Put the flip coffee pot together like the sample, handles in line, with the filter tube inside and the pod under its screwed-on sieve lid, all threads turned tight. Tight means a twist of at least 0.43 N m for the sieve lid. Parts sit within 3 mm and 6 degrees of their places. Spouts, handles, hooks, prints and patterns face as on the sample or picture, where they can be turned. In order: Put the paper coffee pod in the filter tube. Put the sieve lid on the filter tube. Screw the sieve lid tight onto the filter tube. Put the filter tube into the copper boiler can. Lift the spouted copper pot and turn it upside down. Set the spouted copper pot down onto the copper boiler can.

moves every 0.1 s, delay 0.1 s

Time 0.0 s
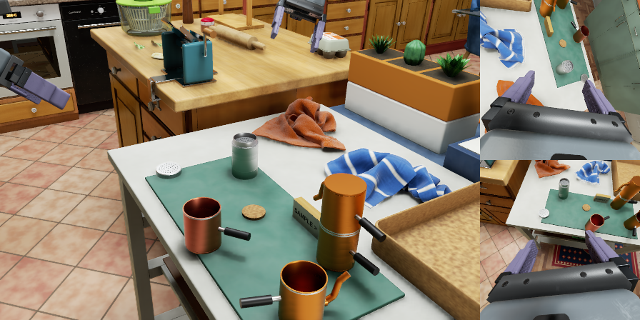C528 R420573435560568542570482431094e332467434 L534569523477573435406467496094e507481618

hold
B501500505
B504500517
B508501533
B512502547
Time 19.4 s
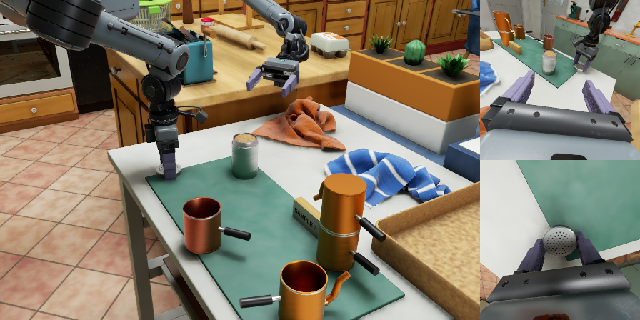C528 R457640491500600500527500404062e433535432 L519605541456524413411500545094e495551648

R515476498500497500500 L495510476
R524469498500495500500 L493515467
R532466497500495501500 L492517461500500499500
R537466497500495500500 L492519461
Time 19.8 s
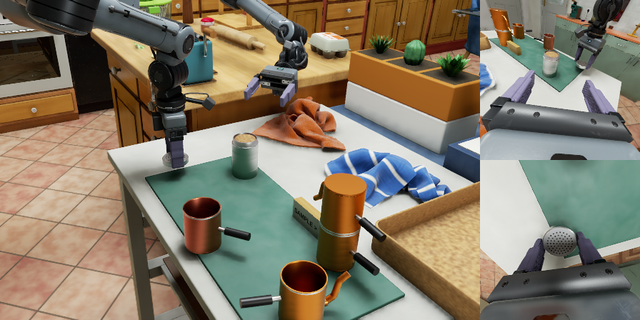C528 R466629491500600501533500405063e435526433 L516611529456524413411500545094e497562640

R538466498500495500500 L492521463
R538468499500495500500e511468517 L492524463
R540473498500495500500e513466523 L492524464
R543480497499495500500 L492522468
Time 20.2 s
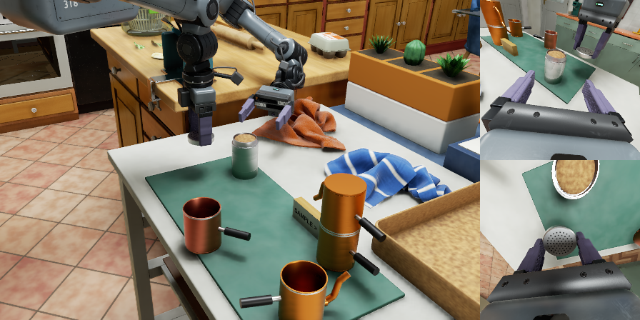C528 R483614490500600500540500408062e440513441 L513621512456524413411500545094e498575627

R545489498500495499500 L495516477
R543497498500496499500 L497510487
R532499498500497499500 L499505494
R519500499500498500500
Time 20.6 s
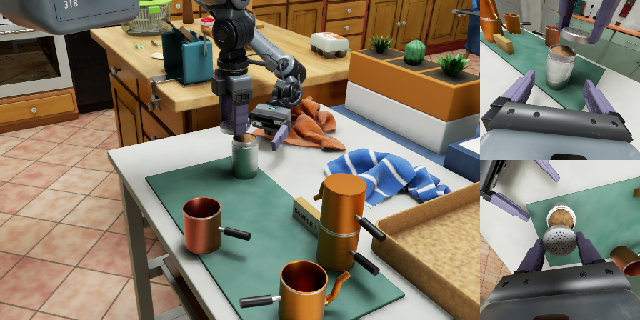C528 R502610489500600500546500411062e446512451 L510627503456524413411500545094e499579620

R510500499
L499500500
hold
R500501500
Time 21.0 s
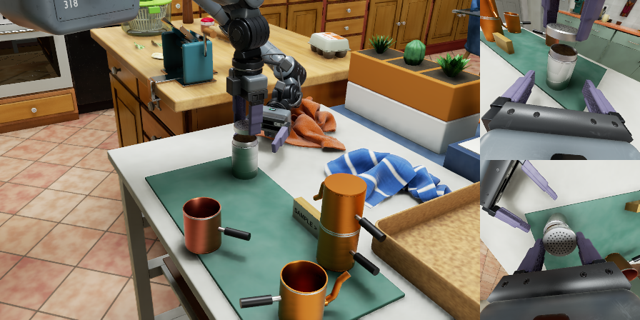C528 R505610489500600500547500412062e447512454 L510627503457524413411500545094e499579620

hold
R500500500
hold
Le505494501
Le510487503
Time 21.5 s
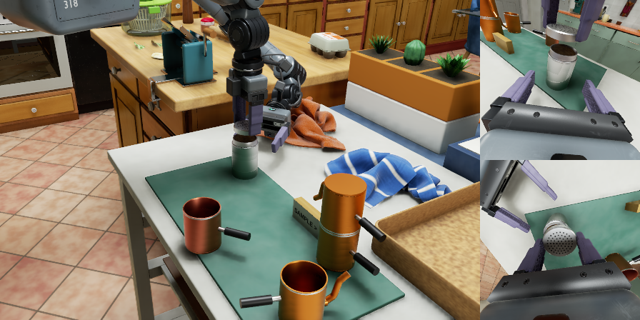C528 R506610489500600500547500412062e447512454 L510627502457524413411500545094e499578620

L501500500e513485502
Le513485502
Le512485501
Le511485501
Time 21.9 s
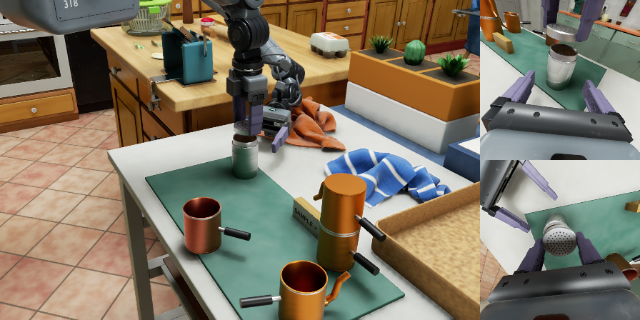C528 R506610489500600500547500412062e447512454 L510627502456524413411500545094e505571621

Le511486499
Le510487499
hold
hold
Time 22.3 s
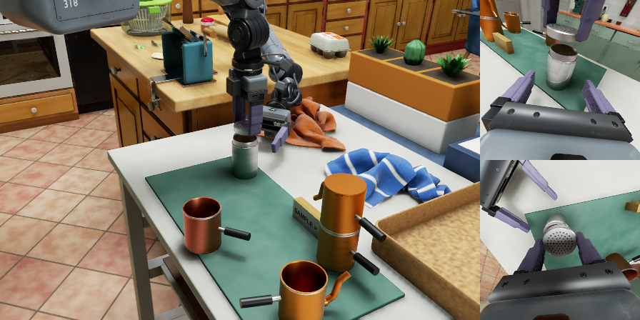C528 R506610489500600500547500412062e447512454 L510627502456524413411500545094e509566621

hold
R500500500500477500500 L498502495
R500500500500454500500 L495503488500501500486
R500499500500446499500 L489506479
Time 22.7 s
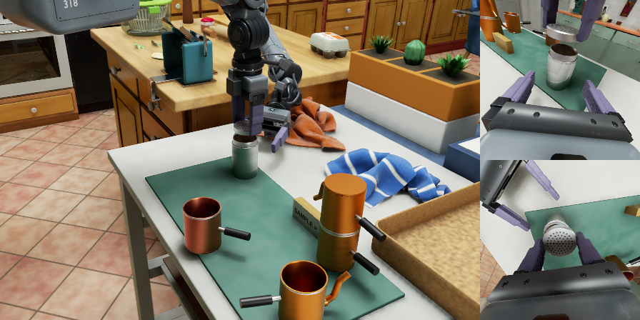C528 R506610489500600500567500426062e447509455 L510628501456524413411500545094e509567619

R500500500500446500500 L486508472
R500500499500447500500 L486507474
R500500500501447500500e500491505 L490505480
R500499500500446500500 L494504488
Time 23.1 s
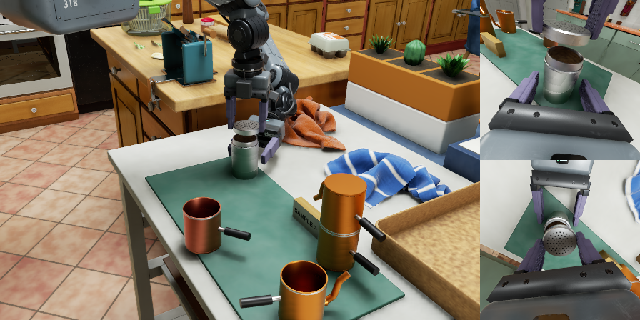C528 R505610489500600500599500489062e447504458 L505630491455524414411500546080e509572613

R500500500500450500500 L497502494
R501500501500470500500
R500500501500490500500 L500500499
hold
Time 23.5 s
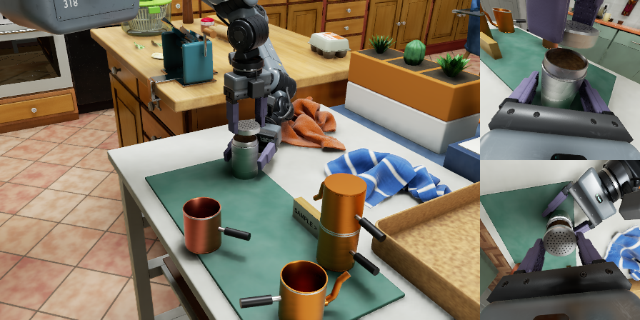C528 R506610489500600500584500555062e447500461 L503631488456524414411500546080e508573610

hold
L500500500500500500472
hold
hold
hold
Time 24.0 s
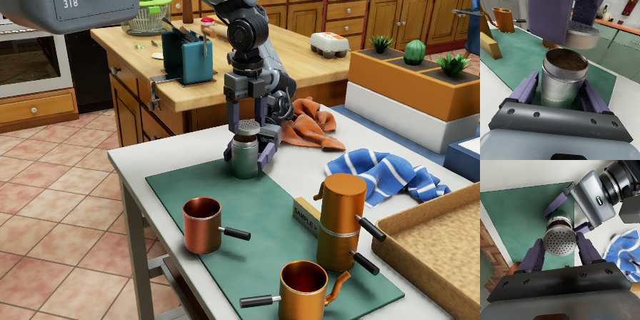C528 R505610489500600500584500555062e447500461 L503631487456524414411500546080e508573610

hold
hold
hold
hold
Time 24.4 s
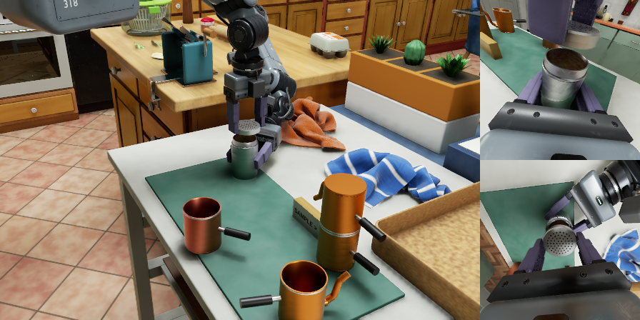C528 R505610489500600500584500555062e447500461 L503631487456524414411500546063e508573610

R500503501
R499508502
R498512504
R498514504
R499513503
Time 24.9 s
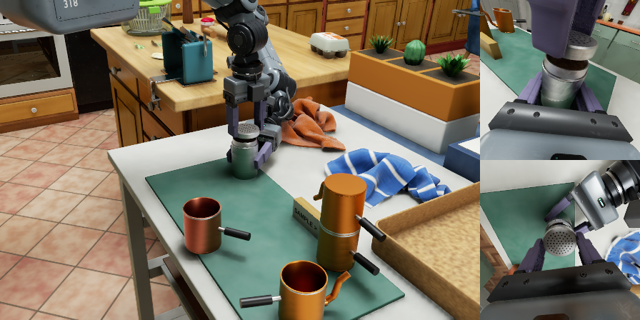C528 R505613490500600500584500555062e448502461 L503631487456524414411500546063e508573610

R499511501
R500507500
R500504500501503500500
R500502501501522500500e500513492
